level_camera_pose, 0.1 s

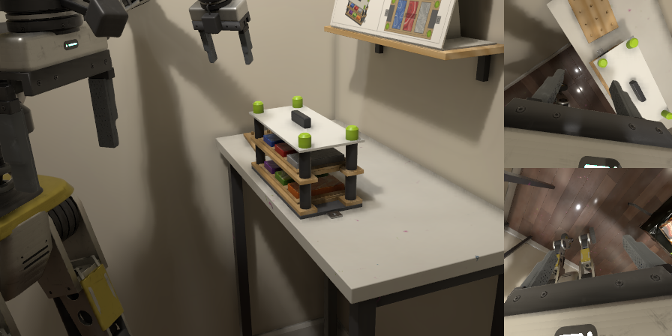R -187 170 488, 0 100 0, -37 0 -93, 110. L -57 195 1142, 15 94 31, 89 1 -45, 77. Base. Camera 465, -2 37 93, 100 5 0
R453543372500600500463500407110 L486549535515594531589501455077 B500500500

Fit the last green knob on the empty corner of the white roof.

R453542372 L485548535515594531589501455094
